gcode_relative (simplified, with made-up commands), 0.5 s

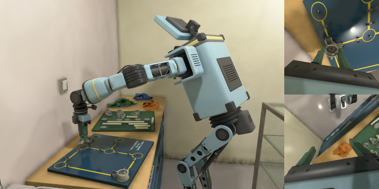R 318 -181 1006, 0 0 -100, 0 100 0, 110. L 371 701 802, -2 0 -100, -99 17 2, 42. Base. Camera -497 1261 1249, 62 -75 -23, -77 -64 -2

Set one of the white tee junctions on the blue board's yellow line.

T2 G91 G1 X-0.8 Y6.6 Z-6.8 A0.0 B0.0 C0.0 S30.6
